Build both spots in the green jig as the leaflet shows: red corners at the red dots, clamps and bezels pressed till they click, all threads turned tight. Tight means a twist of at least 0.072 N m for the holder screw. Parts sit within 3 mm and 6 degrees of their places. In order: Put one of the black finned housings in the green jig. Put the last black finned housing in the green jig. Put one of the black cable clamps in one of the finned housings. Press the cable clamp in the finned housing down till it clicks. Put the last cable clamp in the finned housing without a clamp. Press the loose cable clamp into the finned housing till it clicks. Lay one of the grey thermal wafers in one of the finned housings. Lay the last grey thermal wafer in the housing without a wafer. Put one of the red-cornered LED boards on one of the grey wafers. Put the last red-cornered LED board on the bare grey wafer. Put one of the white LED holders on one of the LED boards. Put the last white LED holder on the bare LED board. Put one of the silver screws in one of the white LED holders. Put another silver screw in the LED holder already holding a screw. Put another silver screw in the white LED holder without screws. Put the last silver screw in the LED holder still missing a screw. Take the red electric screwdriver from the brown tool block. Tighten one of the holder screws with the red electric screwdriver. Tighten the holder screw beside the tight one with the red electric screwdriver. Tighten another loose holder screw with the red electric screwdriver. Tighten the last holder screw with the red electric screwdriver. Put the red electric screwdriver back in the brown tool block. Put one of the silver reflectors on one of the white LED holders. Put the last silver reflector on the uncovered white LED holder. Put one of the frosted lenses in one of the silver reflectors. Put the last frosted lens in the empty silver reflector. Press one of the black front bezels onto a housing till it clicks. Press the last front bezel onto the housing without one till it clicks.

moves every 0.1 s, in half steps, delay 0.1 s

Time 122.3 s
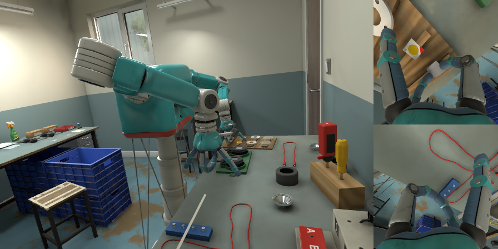C513 R510575413499600500447500415000t500494610i586500616m500505610r414500616e451489385 L551605570509599495453500412023t500519611i587500615m500482611r412500615e553528641

L489456414505496503500
L486458391507494504500
L483460382507494504500
L483466380506496505500
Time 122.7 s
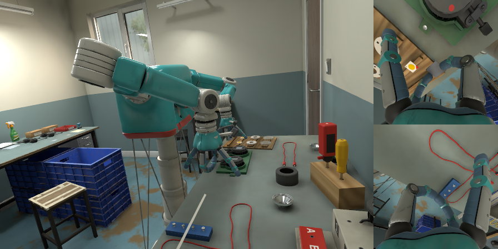C513 R510575413499600500447500415000t500494610i586500616m500505610r414500616e451489385 L549596550507600499456502410023t500519611i587500616m500482611r413500616e563531623

L482470378505496503500
L482474376505494503500
Rm500497498 L482478376506494505500
L482482376506496505500
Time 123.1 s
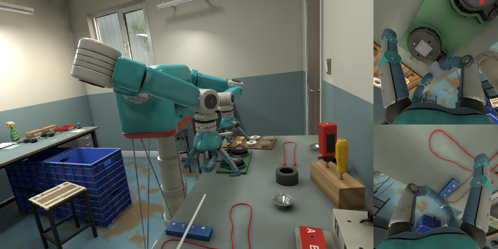C513 R510575413499600500447500415000t500494610i586500616m500505610r414500616e451489385 L545590523504600504460505409023t500519611i587500616m500482611r413500616e567533593

L481490380505496503500
L482498391503496503500
L487506414502496501500
L492514446
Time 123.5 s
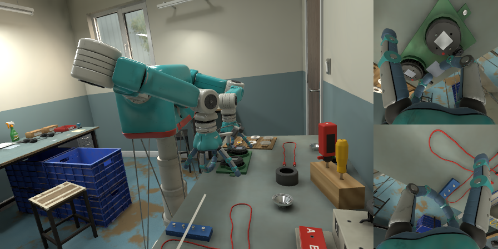C513 R510575412499600500447500415000t500494611i586500616m500505610r414500616e451489385 L541589498500600508462508408023t500519611i587500616m500482611r413500616e562532566

L496514474500498500500
L500506492
L499500498498500501500
L498498501
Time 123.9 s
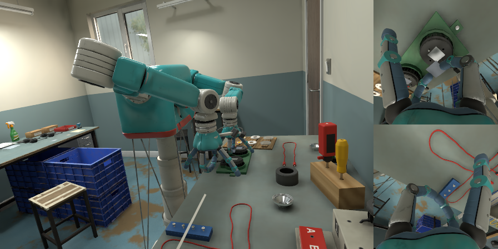C513 R510575413499600500447500415000t500494611i586500616m500505610r414500616e451489385 L541592493500600509464508407023t500519611i587500616m500482611r413500616e558533559

hold
hold
hold
L503510495500498500500
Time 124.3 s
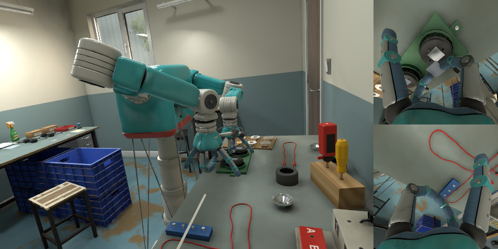C513 R510575413499600500447500415000t500494611i586500616m500505610r414500616e451489385 L541592493500600508463507407023t500519611i587500616m500482611r413500616e558533559

L505522488501496502500
L503526489501496502500
L500522494
L499518498
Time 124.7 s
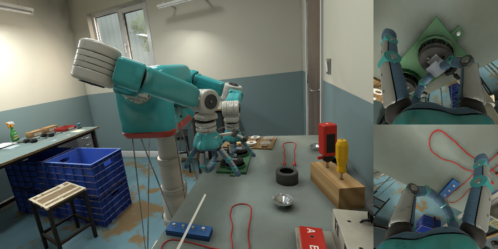C513 R510575413499600500447500415000t500494611i586500616m500505610r414500616e451489385 L541597491498600509466508406023t500519611i587500616m500482611r413500616e556535557

L500516500
hold
hold
L499498498
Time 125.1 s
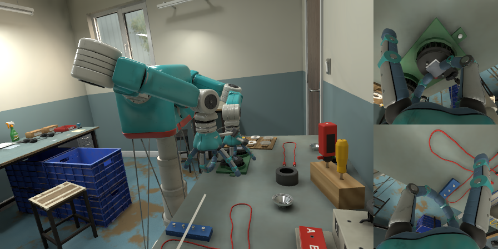C513 R510575413499600500447500415000t500494611i586500616m500505610r414500616e451489385 L542600491498600508466507406023t500519611i587500616m500482611r413500616e555536557

L501498496
L501498496
L501498496
hold
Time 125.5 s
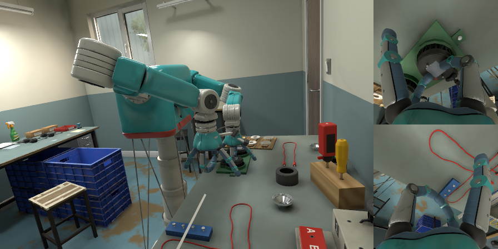C513 R510575413499600500447500415000t500494611i586500616m500505610r414500616e451489385 L542600490498600509466507406023t500518611i587500616m500482611r413500616e555536556

hold
hold
Lt500499499r501500500
Lt500499500m500501500
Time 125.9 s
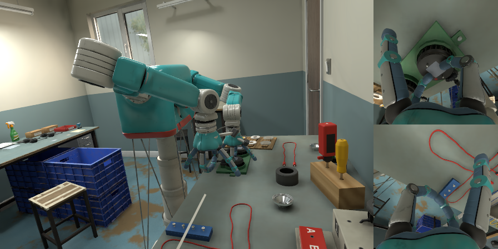C513 R510575413499600500447500415000t500494611i586500616m500505610r414500616e451489385 L542600490498600508466507406023t500518611i587500616m500482611r413500616e555536556

Lt500501500m500499500r499500500
Lt500502500m500498500
Lt500504500m500496500
Li503500498m500496500r498500498
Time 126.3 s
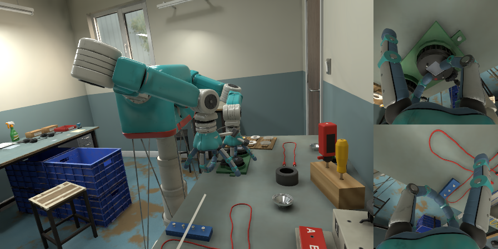C513 R510575413499600500447500415000t500494611i586500616m500505610r414500616e451489385 L542600490498600508466507406026t500520611i587500616m500480611r411500615e555536556

Li506500496r496500497
hold
Lr496500496
Lr497500497
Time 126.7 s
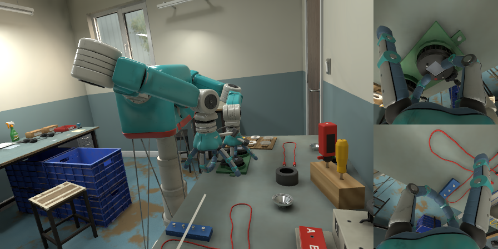C513 R510575413499600500447500415000t500494611i586500616m500505610r414500616e451489385 L542600490498600508466507406031t500522611i592500612m500478611r409500613e555536556

Lr497500498
hold
hold
L502484506r499500499
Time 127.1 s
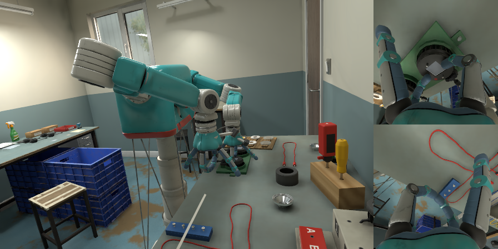C513 R510575413499600500447500415000t500494611i586500616m500505610r414500616e451489385 L542600490498600508466507406031t500522611i592500612m500478611r407500611e555536556

L505470515500502500500t500504500i501500499m500496500
L512464540499506498500t500505500i502500498m500495500r499500499
L521468569498512499500i503500497r498500498
L528474594497516497500r497500498
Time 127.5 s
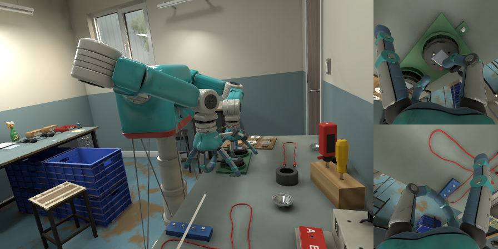C513 R510575412499600500447500415000t500494611i586500616m500505610r414500616e451489385 L545594498500600507461507408039t500527611i594500611m500474611r406500611e561533565

L533480609497518497500e539492611
L534486615497518497500
L534492615496520499500i501500499r499500499
L534494615496520499500
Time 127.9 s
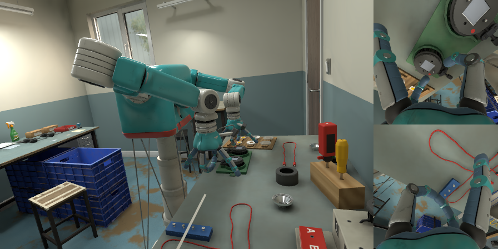C513 R510575413499600500447500415000t500494611i586500616m500505610r414500616e451489385 L551591519503600504450505413041t500527611i595500609m500473611r404500609e567531583

L534496615495520497500
L534500615497520497500
L534504615498518499500
L534506615496518499500
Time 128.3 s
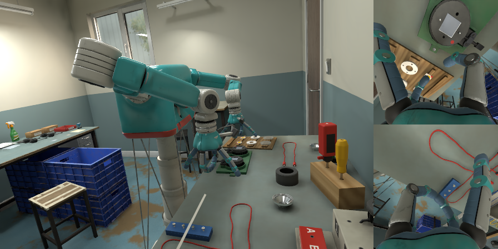C513 R510575413499600500447500415000t500494611i586500616m500505610r414500616e451489385 L560591547505600500437503423041t500527611i596500608m500473611r404500608e566525618

L534508615493520498500
Rm500498499 L534512613493520498500
L535516611496518499500
L532522601496516499500
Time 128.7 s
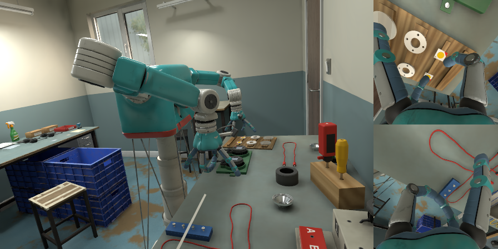C513 R510575413499600500447500415000t500494611i586500616m500505610r414500616e451489385 L567594569506600495427501431041t500527611i596500608m500473611r404500608e558519637

L525526584496514499500
L517526556498510499500
L509524531
L504514513500502500500
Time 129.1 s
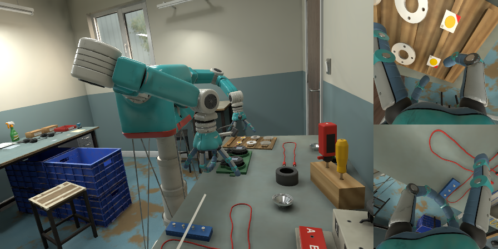C513 R510575413499600500447500415000t500494611i586500616m500505611r414500616e451489385 L572600585506599492421500438041t500527611i596500608m500473611r404500608e548515651

hold
hold
hold
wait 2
Rm500497498 L503512495
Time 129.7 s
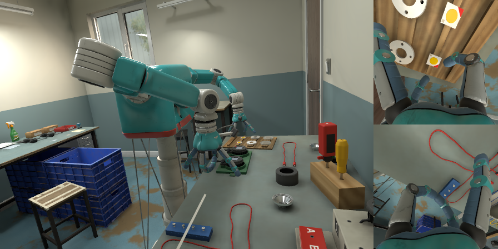C513 R510575413499600500447500415000t500494611i586500616m500505611r414500616e451489385 L572601585506599492421500439041t500527611i596500608m500473611r404500608e548515651

L507526489
L506532492
L501526498
L498514499
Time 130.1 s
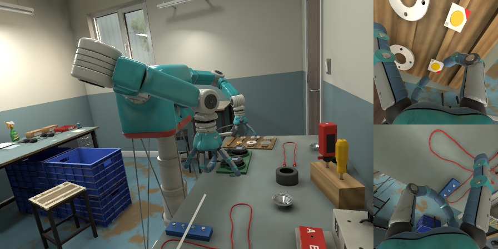C513 R510575413499600500447500415000t500494611i586500616m500505610r414500616e451489385 L574605584506599492421500439041t500527611i596500608m500473611r404500608e549519649

hold
L500498500
Lt500495500m500504500
Lm500505500
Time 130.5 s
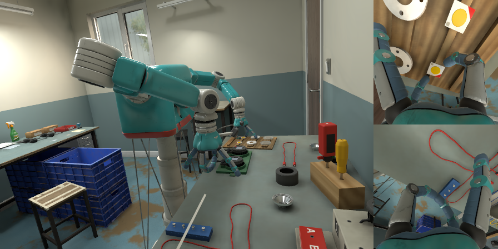C513 R510575413499600500447500415000t500494611i586500616m500505610r414500616e451489385 L574608584506599492421500439041t500527611i596500608m500473611r404500608e549520648

Lt500495500m500505500
Lt500497500m500505500
Lt500497500m500505500
Lt500497500m500505500
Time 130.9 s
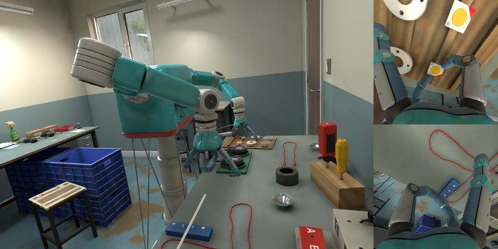C513 R510575413499600500447500415000t500494611i586500616m500505610r414500616e451489385 L574608584506599492421500439029t500521611i596500608m500479611r404500608e549520648

Lt500497500m500505500
Lt500497500m500505500
Lt500496500m500505500
Lt500500499m500502499
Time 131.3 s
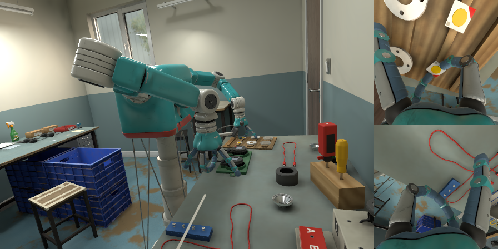C513 R510575413499600500447500415000t500494611i586500616m500505610r414500616e451489385 L574608584506599492421500439023t500519611i596500608m500483612r404500608e549520648

Lt500499498i498500502m500504497r504500503
Li497500503r505500504
Lt500496499i496500504m500505498r505500504
Li495500504m500504498r504500503
